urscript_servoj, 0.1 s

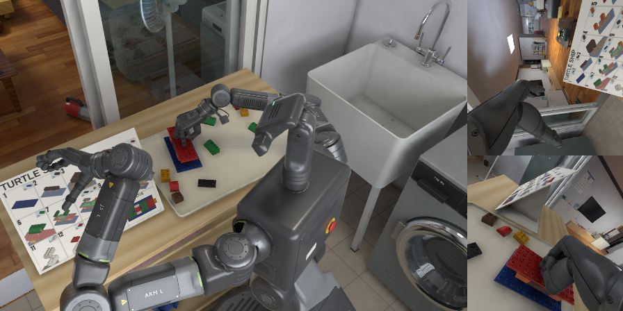R joints 63 51 -59 95 92 -53 -27, 534 -168 79, 11 17 -98, 50 84 21, 0, tips 21 44 81, 17 48 125, 6 44 75, -10 40 66, -22 39 60. L joints 98 63 -45 126 52 -110 1, 424 371 412, 37 69 -62, -92 36 -15, 96, tips 15 12 123, 21 -106 124, 4 -106 125, -13 -107 122, -28 -104 102. Torso joints 275. Base. Camera -268 670 1201, 40 -57 -72, -80 -60 4
servoj([1.1071, 0.8853, -1.0341, 1.6506, 1.6083, -0.9216, -0.4746]) # right
rq_move(255) # right
set_thumb([0.021, 0.044, 0.081]) # right
set_index([0.017, 0.048, 0.125]) # right
set_middle([0.006, 0.044, 0.075]) # right
set_ring([-0.010, 0.040, 0.066]) # right
set_little([-0.022, 0.039, 0.060]) # right
servoj([1.7154, 1.1007, -0.7861, 2.1959, 0.9118, -1.9177, 0.0171]) # left
rq_move(0) # left
set_thumb([0.015, 0.012, 0.123]) # left
set_index([0.021, -0.106, 0.124]) # left
set_middle([0.004, -0.106, 0.125]) # left
set_ring([-0.013, -0.107, 0.122]) # left
set_little([-0.028, -0.104, 0.102]) # left
set_torso([0.275])
set_base([0.000, 0.000, 0.0000])

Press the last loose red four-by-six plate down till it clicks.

servoj([1.0933, 0.8878, -1.0376, 1.6636, 1.5987, -0.9089, -0.4672]) # right
set_thumb([0.022, 0.044, 0.081]) # right
set_index([0.017, 0.047, 0.124]) # right
set_middle([0.006, 0.044, 0.074]) # right
servoj([1.7137, 1.1020, -0.7855, 2.1976, 0.9109, -1.9152, 0.0189]) # left
set_base([0.000, 0.000, 0.0001])
